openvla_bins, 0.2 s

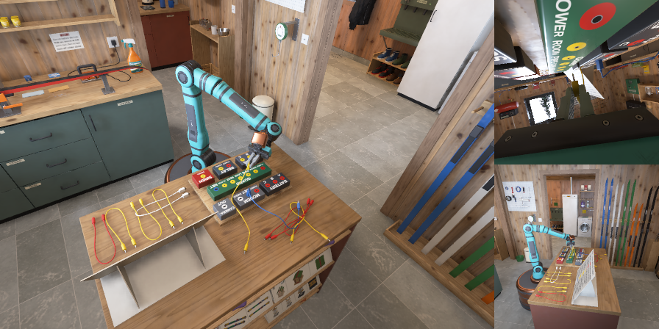R 13 1 1280, -53 76 -37, 84 40 -38, 11. Base. Camera 979, 4 -74 -67

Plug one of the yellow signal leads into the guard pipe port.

128 130 131 128 128 128 0 128 128 128
